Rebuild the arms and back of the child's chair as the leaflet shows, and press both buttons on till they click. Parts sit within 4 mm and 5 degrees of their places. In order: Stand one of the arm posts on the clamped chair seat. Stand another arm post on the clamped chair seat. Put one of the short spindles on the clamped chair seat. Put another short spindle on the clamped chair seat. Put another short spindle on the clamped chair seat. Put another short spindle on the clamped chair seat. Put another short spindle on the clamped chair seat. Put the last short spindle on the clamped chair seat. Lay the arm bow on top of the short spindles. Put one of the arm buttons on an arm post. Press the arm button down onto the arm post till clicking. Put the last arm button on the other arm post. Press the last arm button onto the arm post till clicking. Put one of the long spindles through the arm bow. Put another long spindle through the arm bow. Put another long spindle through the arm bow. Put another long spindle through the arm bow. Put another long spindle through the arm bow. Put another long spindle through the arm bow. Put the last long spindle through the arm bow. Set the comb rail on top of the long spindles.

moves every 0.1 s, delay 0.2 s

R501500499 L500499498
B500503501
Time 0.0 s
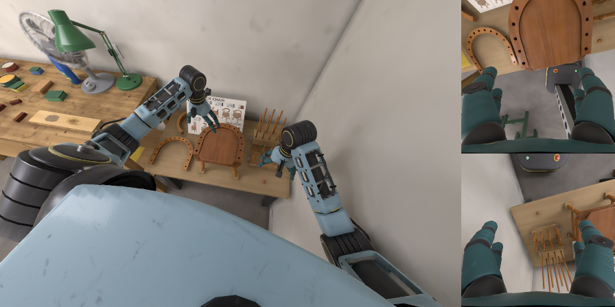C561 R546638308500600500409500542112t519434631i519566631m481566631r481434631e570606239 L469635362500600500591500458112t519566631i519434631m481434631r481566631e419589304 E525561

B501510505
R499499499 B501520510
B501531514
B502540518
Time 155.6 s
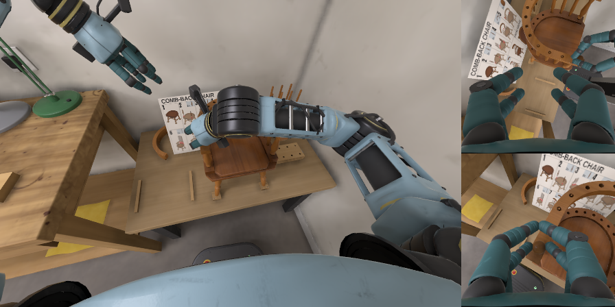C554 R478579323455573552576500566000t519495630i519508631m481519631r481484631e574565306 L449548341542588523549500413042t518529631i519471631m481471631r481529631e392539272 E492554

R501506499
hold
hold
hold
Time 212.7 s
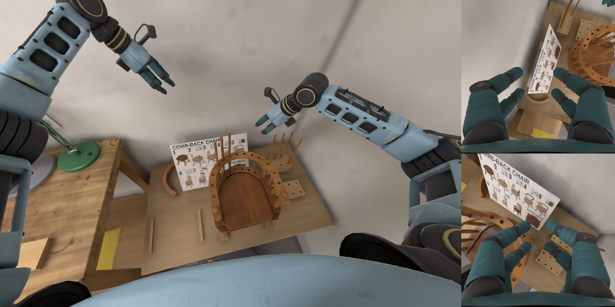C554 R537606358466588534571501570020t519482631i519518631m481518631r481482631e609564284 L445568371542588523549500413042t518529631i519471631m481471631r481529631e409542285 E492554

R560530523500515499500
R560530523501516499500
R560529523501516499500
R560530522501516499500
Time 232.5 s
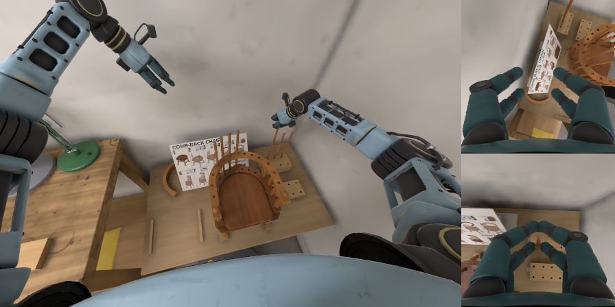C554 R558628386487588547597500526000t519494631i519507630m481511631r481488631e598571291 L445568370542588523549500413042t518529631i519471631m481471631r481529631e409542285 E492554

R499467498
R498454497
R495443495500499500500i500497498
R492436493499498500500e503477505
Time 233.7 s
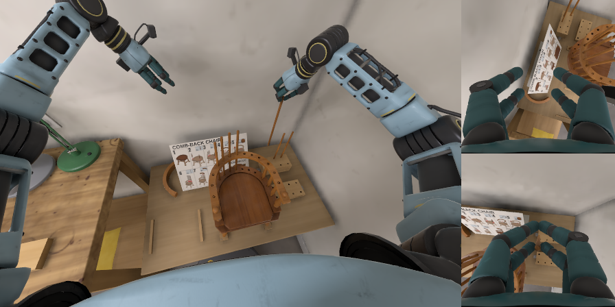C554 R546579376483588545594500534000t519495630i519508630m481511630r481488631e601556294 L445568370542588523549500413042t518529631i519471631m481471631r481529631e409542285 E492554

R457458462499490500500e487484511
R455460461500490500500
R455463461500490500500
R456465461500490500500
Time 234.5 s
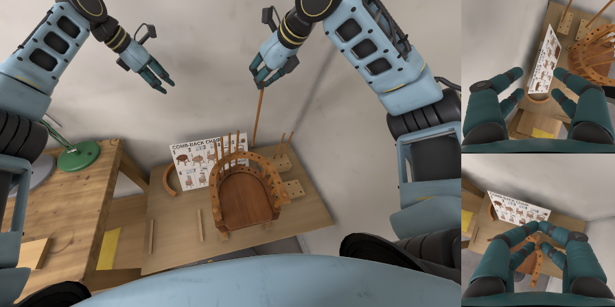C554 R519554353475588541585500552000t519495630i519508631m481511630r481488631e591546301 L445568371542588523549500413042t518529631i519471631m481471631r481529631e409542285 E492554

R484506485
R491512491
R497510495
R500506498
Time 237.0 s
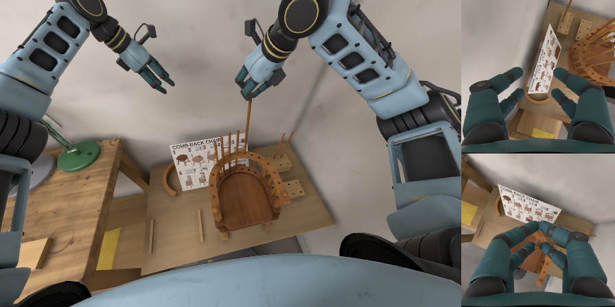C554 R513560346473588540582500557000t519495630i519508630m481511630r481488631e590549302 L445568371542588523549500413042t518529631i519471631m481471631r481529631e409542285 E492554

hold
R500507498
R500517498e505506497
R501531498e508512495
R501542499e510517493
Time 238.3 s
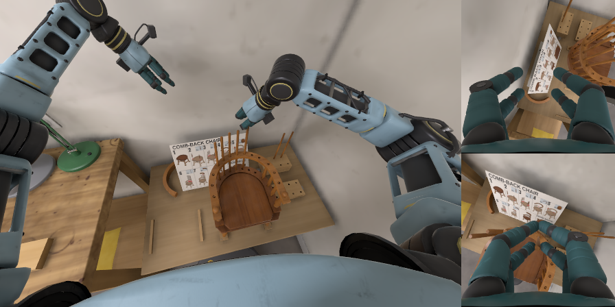C554 R513591347473588539582500557000t519495630i519508631m481511630r481488631e597562296 L445568371542588523549500413042t518529631i519471631m481471631r481529631e409542285 E492554

R500514498
hold
Ri500497498
hold
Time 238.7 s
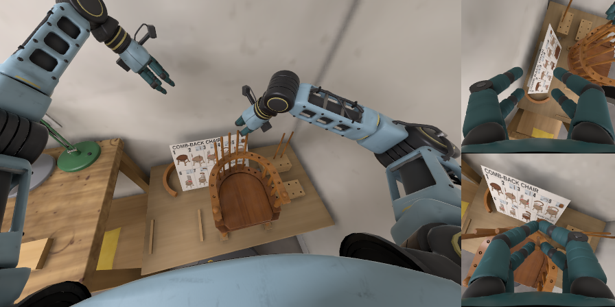C554 R513597346473588540582500557000t519495630i519508631m481511630r481488631e597564295 L445568371542588523549500413042t518529631i519471631m481471631r481529631e409542285 E492554

hold
Rt500500499i500498499m500496499r500504499
Rt500494500i500503500m500501500r500500499
Rt500488501i500509501m500506501r500495500
Rt500488501i500511501m500507500r500494500
Rm500507500r500494500
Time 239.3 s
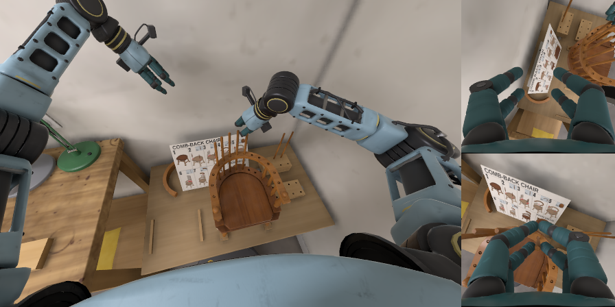C554 R514597346473588540582500557005t519489630i519510630m481512631r481487631e597564295 L445568371542588523549500413042t518529631i519471631m481471631r481529631e409542285 E492554

Rm500504500
hold
Rt500501500i500499500
Rt500501500i500499500
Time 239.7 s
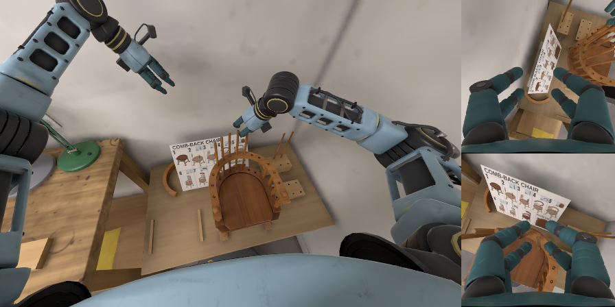C554 R513597346473588540582500557021t519481631i519519631m481518631r481482631e597564295 L445568371542588523549500413042t518529631i519471631m481471631r481529631e409542285 E492554

hold
R500494499
R500485499
R505477502500501500500r500501500
R514472509500502500500
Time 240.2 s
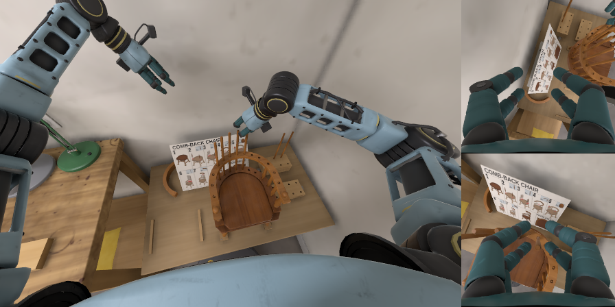C554 R514596346473588540582500557019t519482631i519518631m481518631r481481631e597564295 L445568371542588523549500413042t518529631i519471631m481471631r481529631e409542285 E492554

R527479519500504500500
R538494528500506500500
R546509533500508500500e517497487
R550518536500509500500
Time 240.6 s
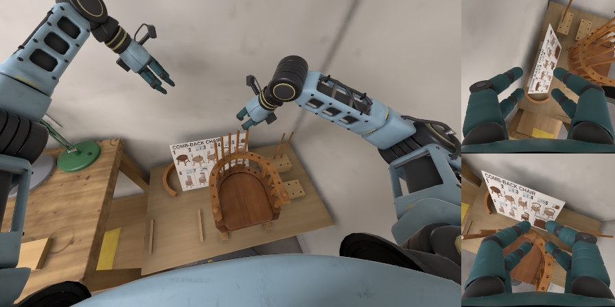C554 R519589350474588540584500554019t519482631i519518631m481518631r481482631e600561294 L445568371542588523549500413042t518529631i519471631m481471631r481529631e409542285 E492554

R552521537500509500500
R552521537500509500500
R552521537501509500500
R551523537501509499500
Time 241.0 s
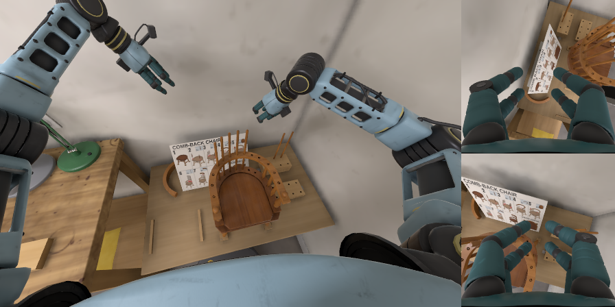C554 R535594362478588542589501546019t519482631i519518631m481518631r481482631e604561290 L445568371542588523549500413042t518529631i519471631m481471631r481529631e408542285 E492554

R550525536501509499500
R549529535501509499500
R546535532501509500500
R542542529501508500500
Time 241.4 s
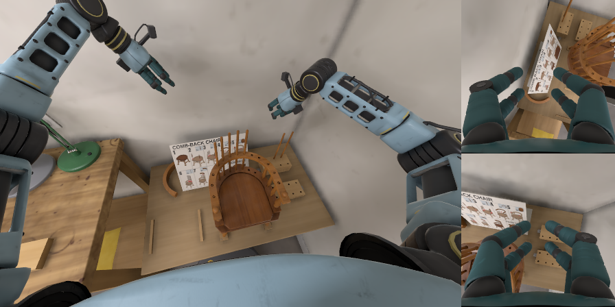C554 R551602375482588544593501537019t519482631i519518631m481518631r481482631e605563289 L445568371542588523549500413042t518529631i519471631m481471631r481529631e408542285 E492554

R535549525501507500500e490513505
R528555520501505499500e487514507
R521558515501504499500
R514558509
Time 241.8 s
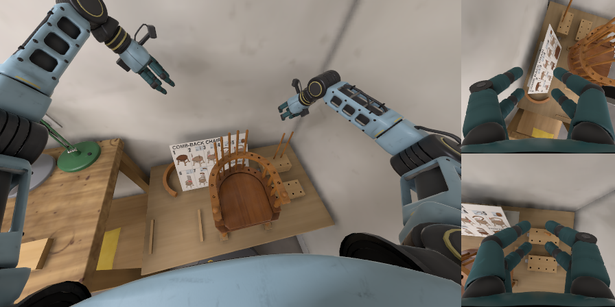C554 R565616385485588545596501529019t519482631i519518631m481518631r481482631e603567289 L445568370542588523549500413042t518529631i519471631m481471631r481529631e408542285 E492554

R508552504
R503541501
R500527499
hold
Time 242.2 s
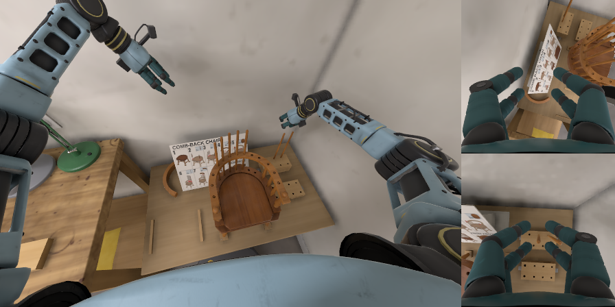C554 R570634389487588545596501527019t519482631i519518631m481518631r481482631e598573291 L445568370542588523549500413042t518529631i519471631m481471631r481529631e408542285 E492554

R498505498
hold
hold
hold
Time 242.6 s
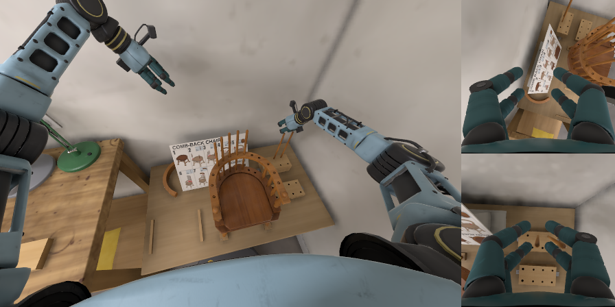C554 R570639389487588546596500527019t519482631i519518631m481518631r481482631e597574291 L445568370542588523549500413042t518529631i519471631m481471631r481529631e408542285 E492554

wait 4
R499499499
hold
hold
hold
R499505498500501500500
R499511498
R499516498
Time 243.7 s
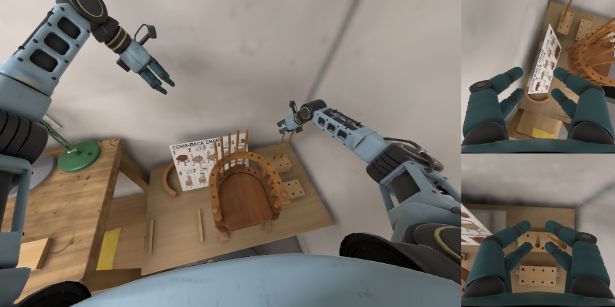C554 R570640389487588546596500527019t519482631i519518631m481518631r481482631e597574291 L445568370542588523549500413042t518529631i519471631m481471631r481529631e408542285 E492554

R499515498
R499511498
hold
hold
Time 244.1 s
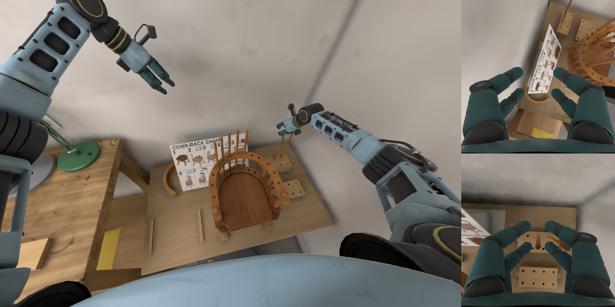C554 R570645389487588546597500526019t519482631i519518631m481518631r481482631e595576291 L445568370542588523549500413042t518529631i519471631m481471631r481529631e408542285 E492554

Rt500505500i500495500m500495500r500504500
R500499498
Rt500505500i500495500m500495500r500504500
Rt500505500i500495500m500495500r500504500
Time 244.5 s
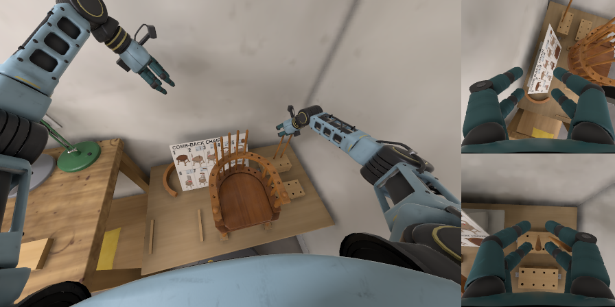C554 R570646389487588546597500526015t519484631i519516631m481517631r481484631e595577291 L445568370542588523549500413042t518529631i519471631m481471631r481529631e408542285 E492554

Rt500505500i500495500m500495500r500504500
Rt500505500i500495500m500495500r500504500
Rt500505500i500495500m500499500r500499500
Rt500505500i500495500r500499500
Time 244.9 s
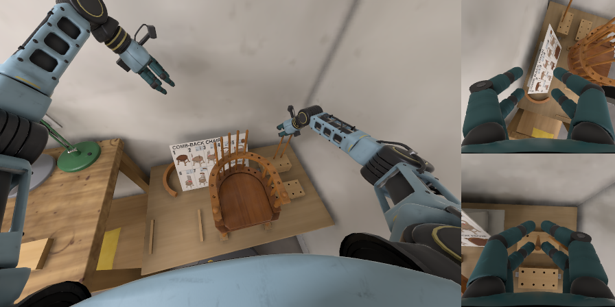C554 R570646388487588546597500526004t519491631i519510631m481511631r481488631e595577291 L445568370542588523549500413042t518529631i519471631m481471631r481529631e408542285 E492554

Rt500502499i500497499m500495498r500504499
R500495499t500502498i500496497m500493497r500507498
R499490499t500503498i500494497m500492498r500508498
R499484499i500495498
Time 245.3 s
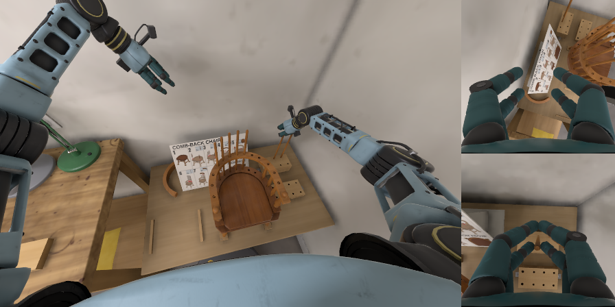C554 R570646388488588546597500526000t519494631i519507631m481510631r481487631e595577291 L445568370542588523549500413042t518529631i519471631m481471631r481529631e408542285 E492554

R499479499m500493498
R500470499
R500462499
R500462499e508484501
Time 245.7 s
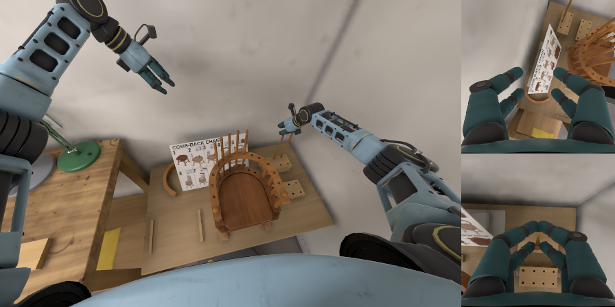C554 R570641388488588546597500526000t519494631i519507631m481510632r481488631e597575291 L445568370542588523549500413042t518529631i519471631m481471631r481529631e408542285 E492554

R499469498
R500480498
R499490498
hold
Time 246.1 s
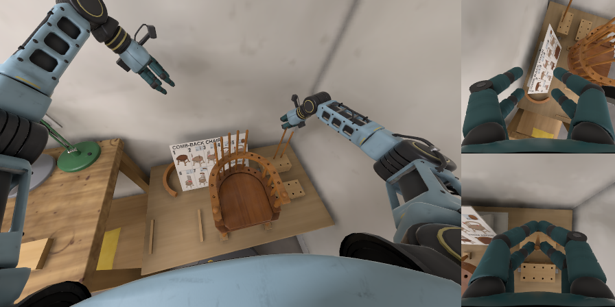C554 R570630389488588546597500526000t519494631i519507631m481510632r481488632e600570290 L445568370542588523549500413042t518529631i519471631m481471631r481529631e408542285 E492554

hold
Ri500496498
Rt500502499
hold
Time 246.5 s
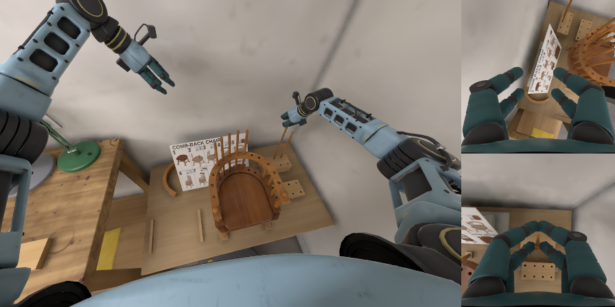C554 R570628388488588546597500526000t519494631i519507631m481510632r481488632e601570290 L445568370542588523549500413042t518529631i519471631m481471631r481529631e408542285 E492554

hold
R499489499
R499478498
R497461497
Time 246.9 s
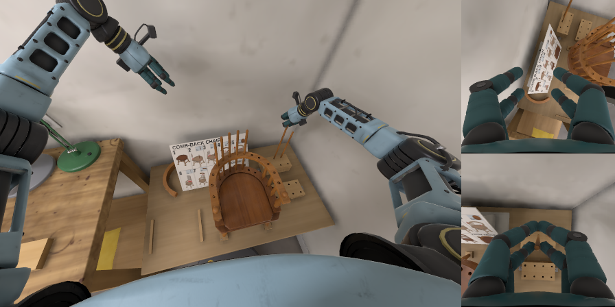C554 R570628388488588546597500526000t519494631i519507631m481510632r481488632e601570290 L445568370542588523549500413042t518529631i519471631m481471631r481529631e408542285 E492554

R495449494
R490440490
R486436486
R480435482500499500500
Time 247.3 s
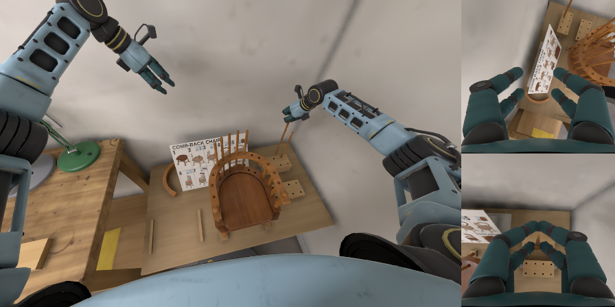C554 R569616388488588546597500526000t519494631i519507631m481510632r481488632e603565290 L445568370542588523549500413042t518529631i519471631m481471631r481529631e408542285 E492554

R476437478
R471440473500498500500e503480502
R468444470t500502499i500497498e501482503
R464449466500498500500
